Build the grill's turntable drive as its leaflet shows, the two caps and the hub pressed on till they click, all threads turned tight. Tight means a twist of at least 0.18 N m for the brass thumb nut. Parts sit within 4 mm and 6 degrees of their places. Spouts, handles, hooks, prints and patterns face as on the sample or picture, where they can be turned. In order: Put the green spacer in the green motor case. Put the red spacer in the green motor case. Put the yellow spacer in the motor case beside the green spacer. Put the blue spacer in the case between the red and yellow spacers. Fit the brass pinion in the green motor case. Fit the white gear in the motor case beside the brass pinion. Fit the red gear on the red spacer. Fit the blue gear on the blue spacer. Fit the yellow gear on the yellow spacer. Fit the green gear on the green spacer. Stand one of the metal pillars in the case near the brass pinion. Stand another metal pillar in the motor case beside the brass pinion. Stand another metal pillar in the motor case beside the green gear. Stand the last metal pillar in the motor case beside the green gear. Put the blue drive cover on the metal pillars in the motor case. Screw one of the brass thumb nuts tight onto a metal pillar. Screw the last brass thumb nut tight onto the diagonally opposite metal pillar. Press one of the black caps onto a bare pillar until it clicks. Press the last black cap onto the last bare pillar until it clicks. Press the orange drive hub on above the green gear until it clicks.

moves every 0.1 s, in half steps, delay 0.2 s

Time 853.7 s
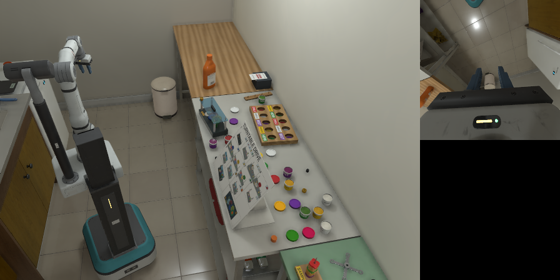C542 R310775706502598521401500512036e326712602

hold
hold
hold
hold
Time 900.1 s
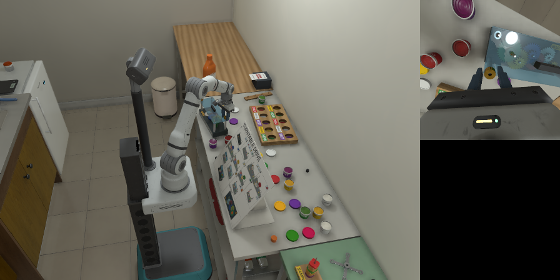C542 R531835669500600500430500571034e488730600

R500500500498372498500
R500500500500372500500
R500498500500372500500
R500498498500372498500
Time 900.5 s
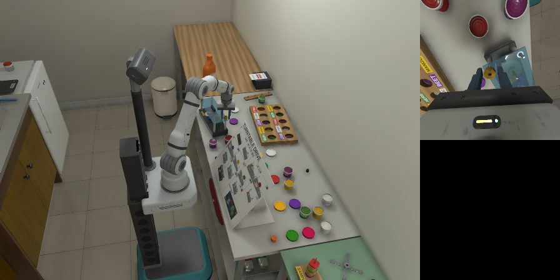C542 R531835669500600500400500491034e488731600

R498500500500372498500
R498500500500372498500
R500500500500372500500
R502498500500372498500
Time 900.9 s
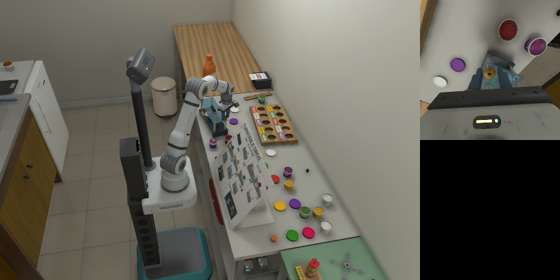C542 R530835669500600500444500417034e488730600

R500500500500372498500
R500500500500374498500
R500500500500390500500
R500498500500414500500
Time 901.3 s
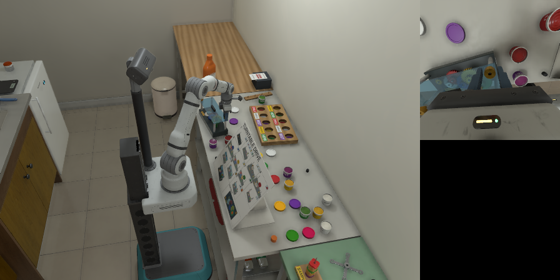C542 R531835669500600500528500404034e488730600

R500500500500450500500
hold
hold
hold
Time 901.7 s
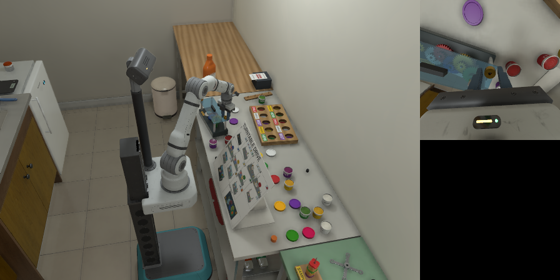C542 R531835669500600500571500430034e488730600

R500498498500528500487
R500498498500558500500
R500500500500588500500
R500500500500606500500
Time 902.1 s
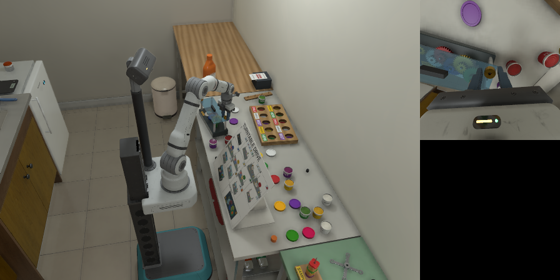C542 R531835669500600500563500422031e488731600

R500500500500616500500
R500500500500620502500
R500500500500620502500
R500500498500620502500
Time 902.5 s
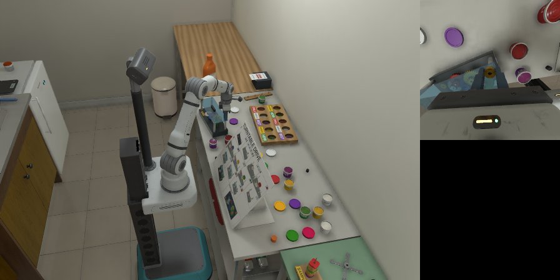C542 R530835669500600500496500400024e488730600

R500500498500618502500
R500500498502620502500
R500500498502620502500
R500500498502620502500
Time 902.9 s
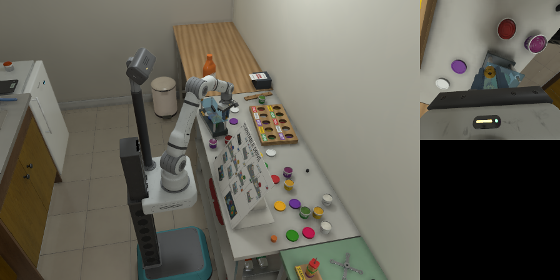C542 R531835669501600499424500435024e488731600

R500500498502618502500
R500500498502618502500
R500500498502620502500
R498500498502620502500
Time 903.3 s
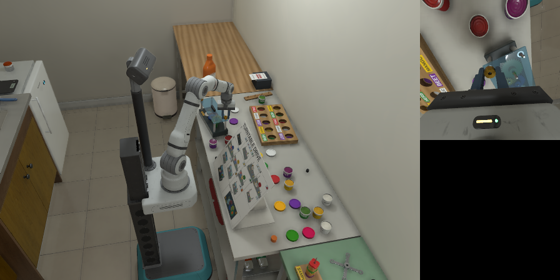C542 R531835669501600500401501511024e488731600

R498500498502620502500
R498500498502618502500
R498500498502620502500
R498500498504620502500
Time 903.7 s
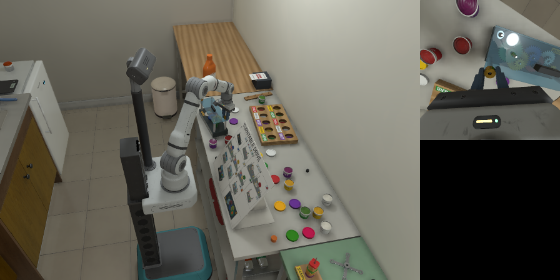C542 R531835669501600499441501581024e488731600

R498500498504620502500
R498500498504614502500
R498500500502588502500
R498500500502560500500
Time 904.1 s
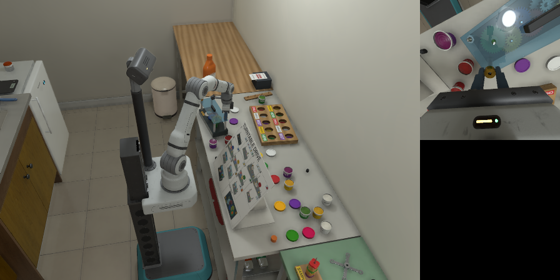C542 R531835669500600499519501598024e488731600

R498500500502544500500
R498500500502540500500
R498500500502540500500
R498500500504544500500
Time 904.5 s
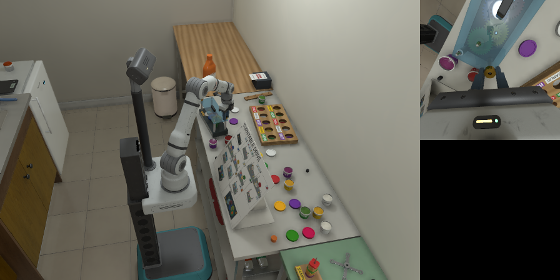C542 R531835669500600499558501582024e488731600

R498500500504568500500
R498500500502596500500
R498500500502614500500
R498500500502616500500
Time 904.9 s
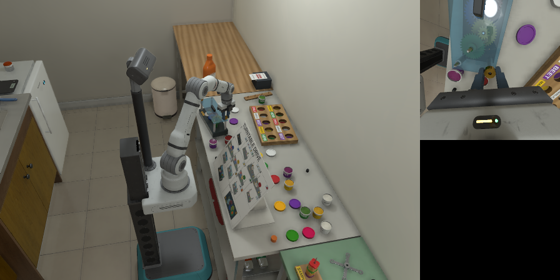C542 R531835669500600499585501553024e488731600

R498500500502602500500
R498500500502580500500
R500500500502546500500
R500500500502518500500
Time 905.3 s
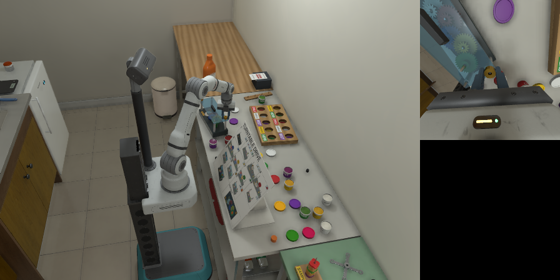C542 R531835669500600499598500482024e488731600

hold
hold
R500500500502472500510
R500500500502442500509
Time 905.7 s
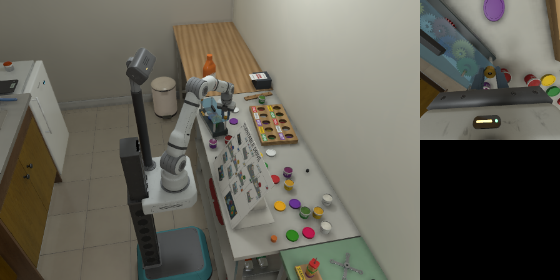C542 R531835669500600499595500469024e488731600

R500500500502410500500
R500500502502392500500
R500498502502382498500
R500500500500380498500
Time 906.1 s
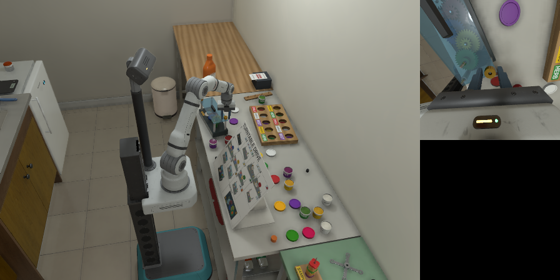C542 R531836669500600499599500512033e488731600

R498500500500378498500
R500500500500378500500
R500498500500380500500
R500498500500380500500
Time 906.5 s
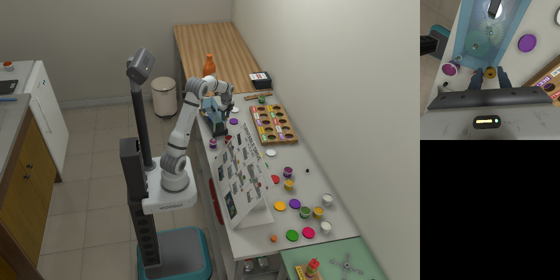C542 R530836669500600500558500582033e488731600

R500498500500378498500
R500500500500378498500
R500500500500380498500
R500500500498380500500
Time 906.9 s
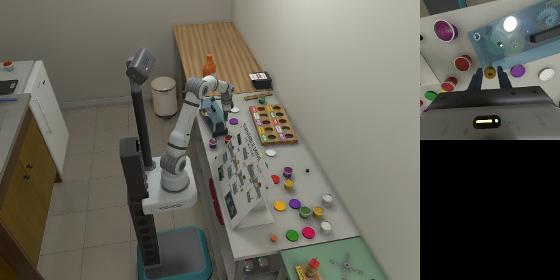C542 R531835669500600500478500598033e488730600

R500500500498378498500
R500500500500378498500
R498498500500380500500
R500498498500380500500
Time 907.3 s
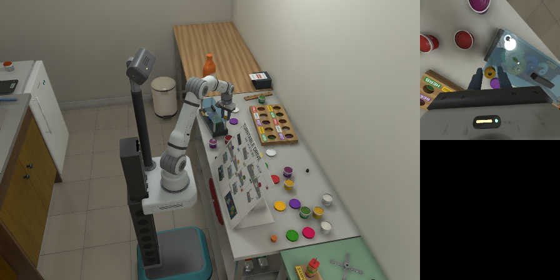C542 R531836669500600500413500550033e488731600

R500500500500378498500
R500500500500378498500
R500498500500380498500
R500500500500380498500
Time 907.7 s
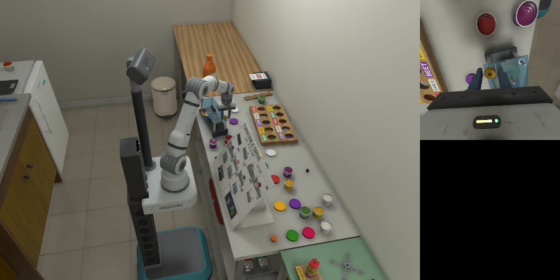C542 R531835669500600500405500469033e488730600

R500500500500378498500
R500498500498378498500
R500498500498380500500
R500500500500382500500
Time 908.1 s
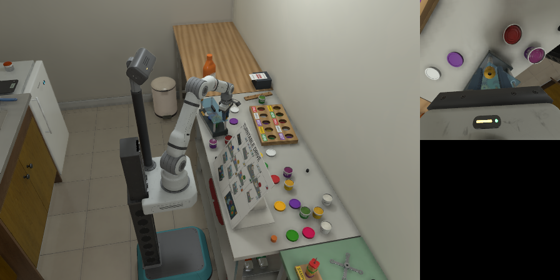C542 R531835669500600500459500409033e488730600

R500500498500398500500
R500500498500420498500
R500500500500452500500
hold
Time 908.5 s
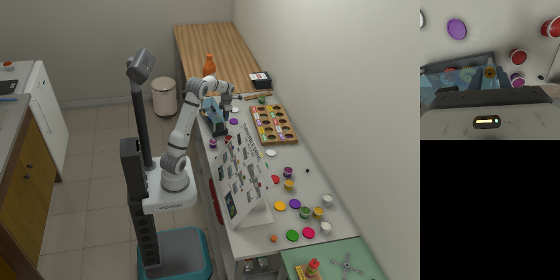C542 R531835669500600500532500405033e488731600

hold
hold
hold
R498498500500528500488
R500498500500558500500
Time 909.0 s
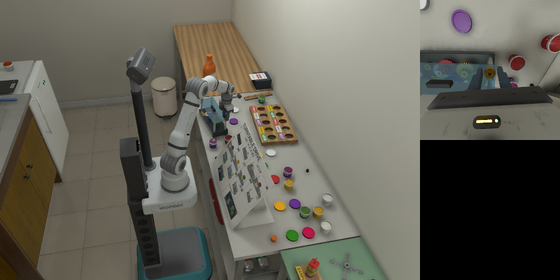C542 R531835669500600500546500411033e488731600

R500500500500590500500
R500500500500608500500
R500500500500620500500
R500500498500622500500
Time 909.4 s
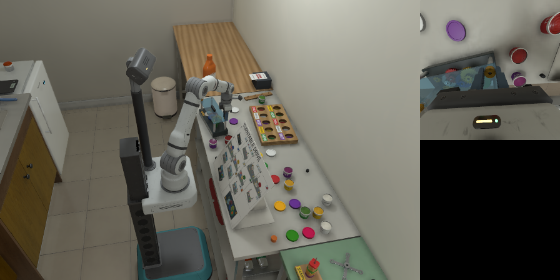C542 R531835669500600500513500401025e488731600

R500500498500622502500
R500500498502616502500
R500500498502590502500
R500500498500562502500
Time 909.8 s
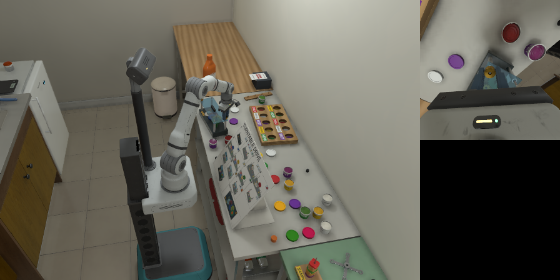C542 R531835669500600500436500423025e488731600

R500500498500544500500
R500500498500540500500
R500500498500540500500
R500500498500544500500
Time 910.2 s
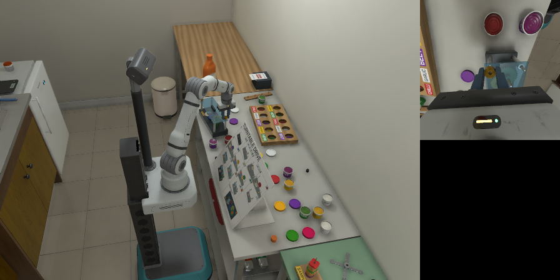C542 R531835669500600500407500464025e488731600

R500500498500570502500
R500500498502600502500
R500500498502618502500
R498500498502620502500
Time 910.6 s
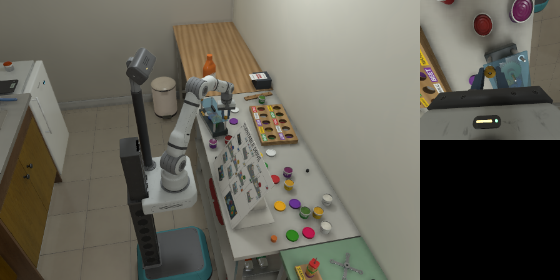C542 R531835669500600500400500498025e488731600

R498500498500620502500
R500500500500486500500
hold
hold
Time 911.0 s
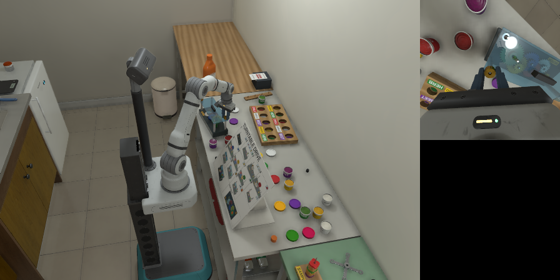C542 R531835669501600500429501571025e488730600

hold
hold
R500500500500512500500
R500500500502526500500
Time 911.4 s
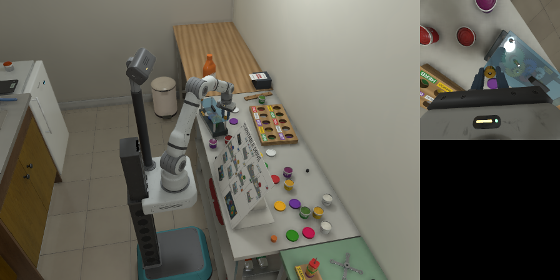C542 R531835669500600500413500550025e488731600

R500500500502532500500
R500500500502534500500
R500500500500534500500
R500500500500532500500
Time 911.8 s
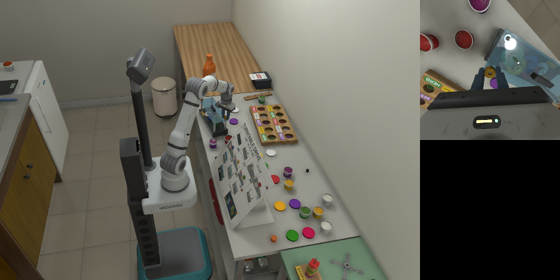C542 R531835669501600500420500560025e488730600

R500500500500522500500
hold
hold
R500500500500502500510
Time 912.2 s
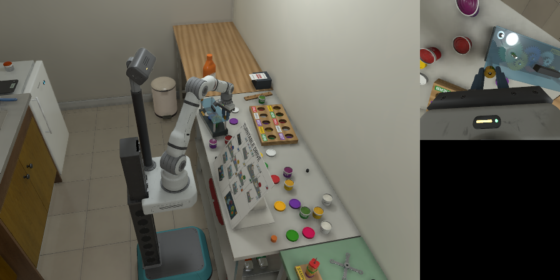C542 R531835669501600500433500574025e488730600

R500500500500502500509
hold
hold
R500496500
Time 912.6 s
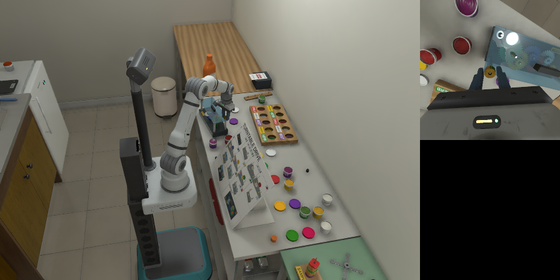C542 R531835669501600500434501575033e488730600

R500482498
R500468496502504500500
R497462486502516498500
R492466473504530496500
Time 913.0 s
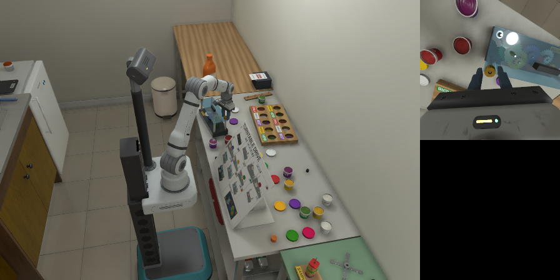C542 R531833669501600500434500575034e488730599

R488476453505544494500
R485488437505554492500
R484498427505558490500
R484504427503560488494
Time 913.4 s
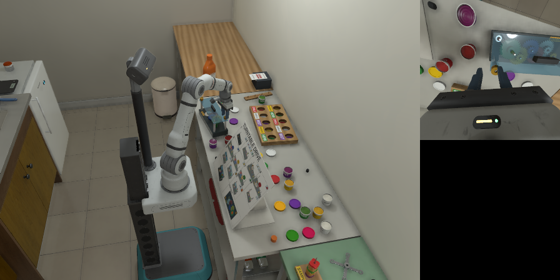C542 R529827663505600503453500588034e484725593

R484508427503560488500
R484512427501562488500
R484516427499562488500
R484518427497560488500
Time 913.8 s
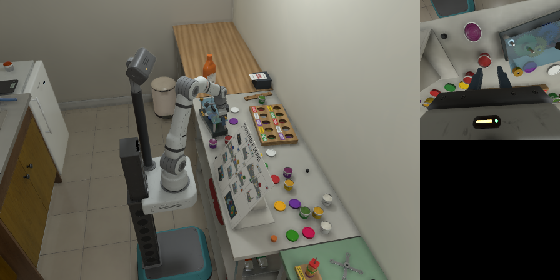C542 R526828648514599501493500600028e477719582

R484520427497560488500
R484524425497562488500
R482526427495562488500
R482530429493562491500
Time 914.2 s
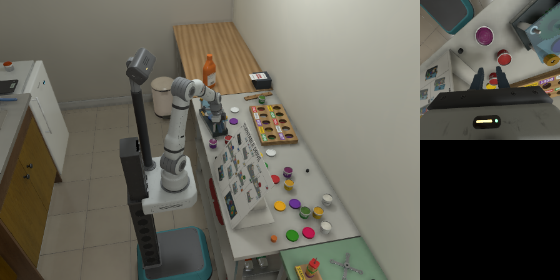C542 R523832633521597492534500594028e473716576

R482534431491560491500
R482540431491560493500
R483546437489560493500
R485550445489560493500
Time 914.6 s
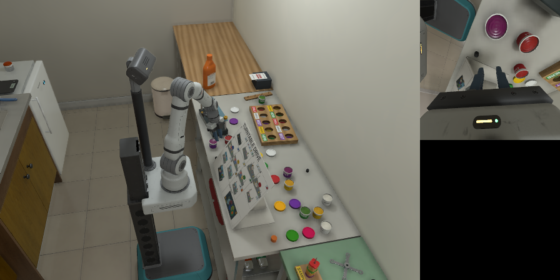C542 R519838619522595478569500572028e472716575

R488550459490554495500
R492544473492544497500
R493534485494532499500
R496522494496520498500
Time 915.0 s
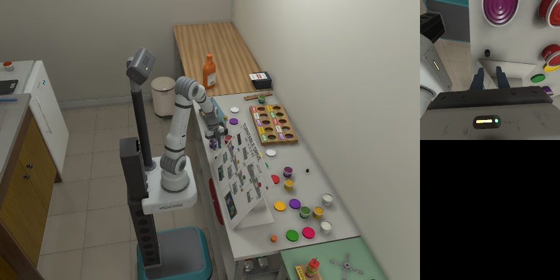C542 R516848609515592464592500540028e477719581

R498510498
hold
R500500500500500500500
hold
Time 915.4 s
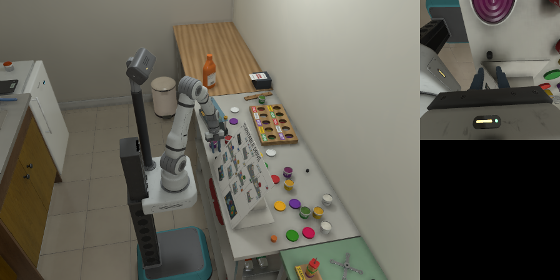C542 R515852608512591460596500529028e480721586

hold
hold
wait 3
R502508498
R502518496
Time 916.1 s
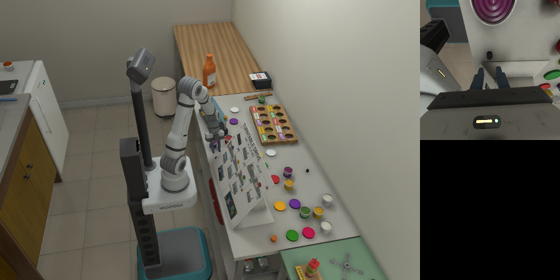C542 R515852608511591460596500529028e481721587

R501532494
R501542494
R500546496
R500544498
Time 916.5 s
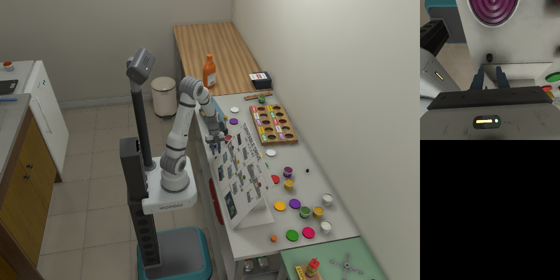C542 R516856607511591460596500529028e482723589

R500536500
R500526500
R500514500
hold
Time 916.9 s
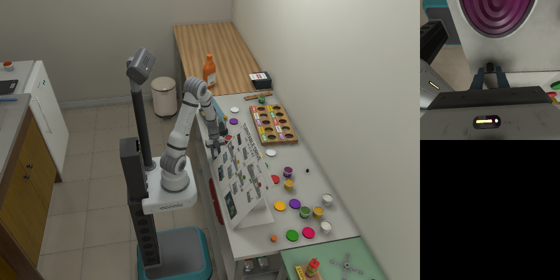C542 R516865606511591460596501529028e486727595

hold
R500500500500500500480
hold
hold
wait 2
